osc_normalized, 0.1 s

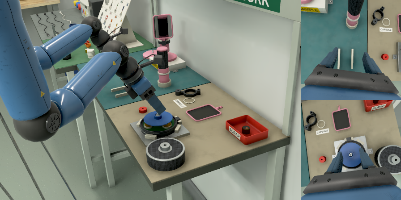R 463 14 96, 49 0 -87, -1 -100 0, 52. L 475 337 95, 48 -7 -87, -14 -99 0, 76. Base. Camera 118 -891 616, 30 84 -46, 92 -38 -8

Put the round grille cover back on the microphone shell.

[-0.023, -0.086, 0.031, 0.000, 0.000, 0.000, -0.10, 0.000, 0.000, 0.000, 0.000, 0.000, 0.000, -0.62, 0.000, 0.000, 0.000]
